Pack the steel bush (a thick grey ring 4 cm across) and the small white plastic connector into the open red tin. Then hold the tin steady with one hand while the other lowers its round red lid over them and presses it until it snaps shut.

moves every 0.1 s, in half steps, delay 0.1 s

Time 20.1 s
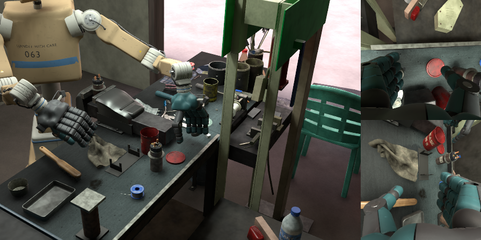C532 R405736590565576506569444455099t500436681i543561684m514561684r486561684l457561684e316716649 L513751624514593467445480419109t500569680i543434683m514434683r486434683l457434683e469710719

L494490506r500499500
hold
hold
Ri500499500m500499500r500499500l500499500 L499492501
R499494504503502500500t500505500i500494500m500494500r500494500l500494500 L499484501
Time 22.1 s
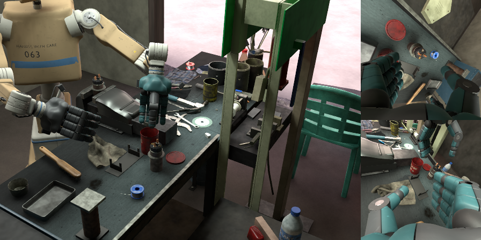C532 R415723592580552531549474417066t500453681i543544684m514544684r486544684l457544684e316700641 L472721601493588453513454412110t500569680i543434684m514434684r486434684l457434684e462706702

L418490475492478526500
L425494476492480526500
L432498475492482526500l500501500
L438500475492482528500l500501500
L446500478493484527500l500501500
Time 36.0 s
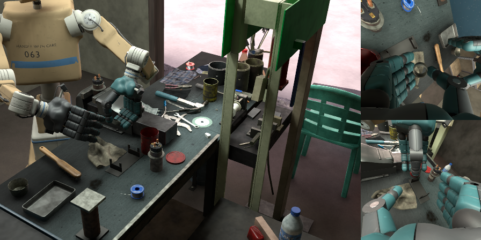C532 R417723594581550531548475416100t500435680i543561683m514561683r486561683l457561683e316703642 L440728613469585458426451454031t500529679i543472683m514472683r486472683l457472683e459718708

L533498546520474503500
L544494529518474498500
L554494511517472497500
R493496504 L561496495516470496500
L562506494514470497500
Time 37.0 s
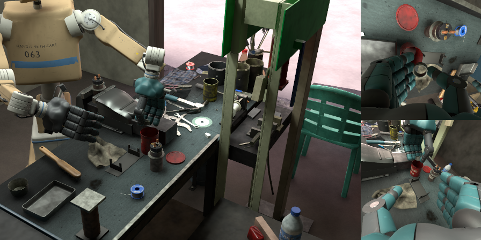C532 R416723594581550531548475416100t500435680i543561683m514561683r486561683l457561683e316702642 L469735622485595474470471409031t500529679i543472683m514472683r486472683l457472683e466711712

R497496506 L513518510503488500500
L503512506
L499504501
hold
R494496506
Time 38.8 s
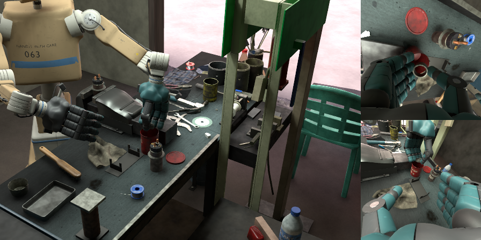C532 R416723594581550531548475416100t500435680i543561683m514561683r486561683l457561683e316703642 L472739622485596476474472407032t500530679i543472683m514472683r486472683l457472683e465712712

Lt500501500i500498500m500498500r500498500l500498500
Lt500501500i500498500m500498500r500498500l500498500
Lt500502500i500498500m500498500r500498500l500498500
Lt500506500i500495500m500494500r500495500l500495500
Lt500509500i500494500m500492500r500494500l500494500
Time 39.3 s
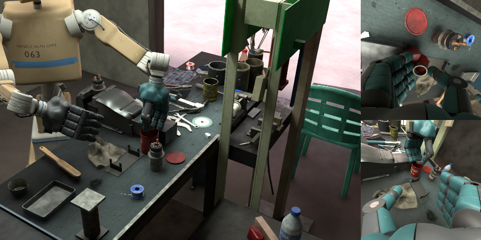C532 R416723594581550531548475416100t500435680i543561683m514561683r486561683l457561683e316703642 L472739622485596475475472407038t500533680i543469683m514469683r486469683l457469683e465712712

Li500494500m500494500r500494500l500494500
hold
hold
Lt500501501
hold
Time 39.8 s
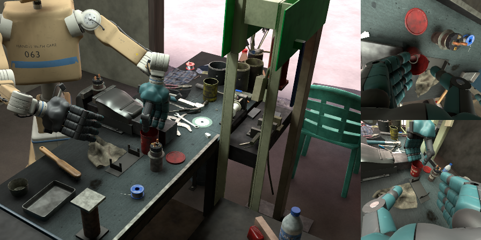C532 R416723594581550531548475416100t500435680i543561683m514561683r486561683l457561683e316703642 L472739622485596476475472407052t500540680i543463683m514463683r486463683l457463683e465712712

hold
hold
L501492504500498500500
L506486506501494501500t500497500i500503500m500503500r500503500l500503500
L517480511503488500500t500497499i500501500m500501500r500501500l500501500
L531478517504480501500t500489497i500504499m500504499r500504499l500504499
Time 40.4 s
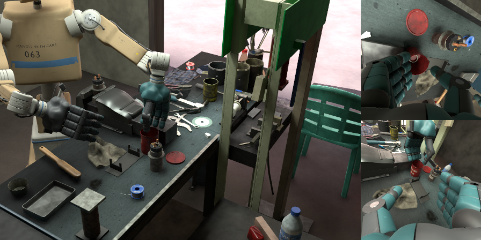C532 R416723594581550531548475416100t500435680i543561683m514561683r486561683l457561683e316703642 L473738622485596476477473407051t500540681i543463684m514463683r486463683l457463683e466711712

L545478522507472501500t500496500i500504500m500504500r500504500l500504500
L554480525507468501500t500493499
L553480527507466501500t500501501i500501500m500501500r500501500l500501500
L548482528509464503500i500501500m500501500r500501500l500501500
L543482525509464503500
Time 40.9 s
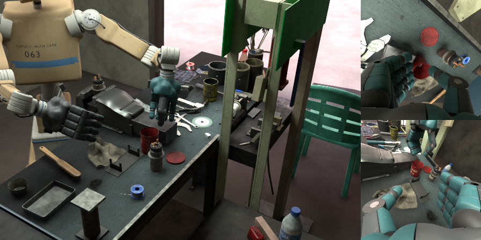C532 R416723594581550531548475416100t500435680i543561683m514561683r486561683l457561683e316703642 L487733629490597479506479402040t500533680i543467683m514467683r486467683l457467683e470703715

L538484524507466501500
L534488522506466503500
L531490520504464504500
L528492517506464506500
L524496515506466506500
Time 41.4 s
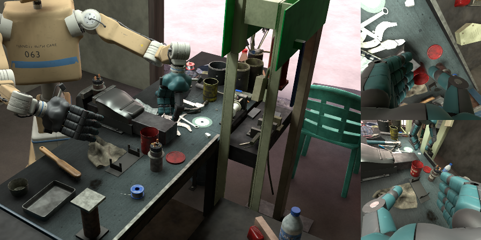C532 R416723594581550531548475416100t500435680i543561683m514561683r486561683l457561683e316703642 L497731634492598482537486408041t500535680i543468683m514468683r486468683l457468683e472699717

L521498513504466504500
L518500510504464504500
L517502508504464507500
L513506507504464507500
L513510507504464504500
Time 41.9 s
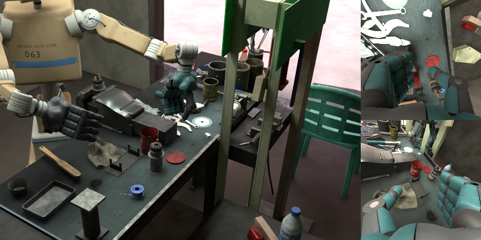C532 R416723594581550531548475416100t500435680i543561683m514561683r486561683l457561683e316703642 L504732637491598484569495428041t500535680i543468683m514468683r486468683l457468683e473697716

L511514506504466504500
L513516504503466506500
L513516504504464504500
L513516504504464504500
L514518506504464504500
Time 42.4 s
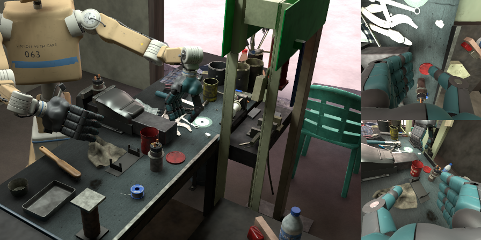C532 R416723594581550531548475416100t500435680i543561683m514561683r486561683l457561683e316703642 L508737637491598485588501452041t500535680i543468683m514468683r486468683l457468683e472698715

L518520507504464501500
L520522508506464500500
L520522511506464500500
L523520514504464499500
L527520518506464497500
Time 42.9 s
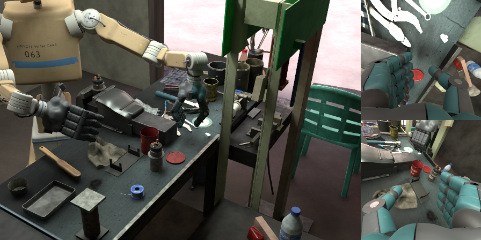C532 R416723594581550531548475416100t500435680i543561683m514561683r486561683l457561683e316703642 L514744638493599487599505486041t500535680i543468683m514468683r486468683l457468683e471699713

L528520520506466497500
L530518521506466494500
L533518527506464494500
L537516531506466494500
L538514535506466491500
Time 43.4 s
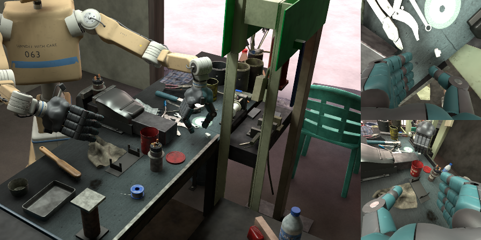C532 R416723594581550531548475416100t500435680i543561683m514561683r486561683l457561683e316703642 L524751643499600491598503520041t500535680i543468683m514468683r486468683l457468683e471699713

L536512535506468491500
L531510534506472491500
L523504525504480493500
L513500518501486496500
L501496510
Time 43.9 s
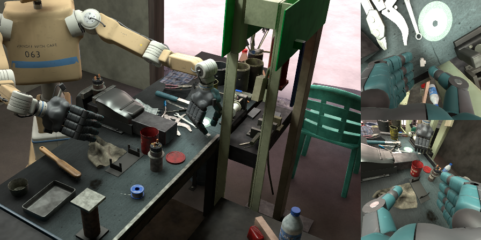C532 R416723594581550531548475416100t500435680i543561683m514561683r486561683l457561683e315703642 L535755651507600498588495547041t500535680i543468683m514468683r486468683l457468683e471698713

L496496507
L496496504501500499500
L494494503
hold
hold
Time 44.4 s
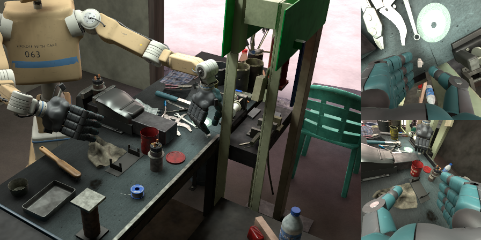C532 R416723594581550531548475416100t500435680i543561683m514561683r486561683l457561683e315703642 L535755652507600498587494549041t500535680i543468683m514468683r486468683l457468683e471698713

L496502504
L497508503499498501500
L499516501496496504500
L500522500494496503500
L499524499496498501500
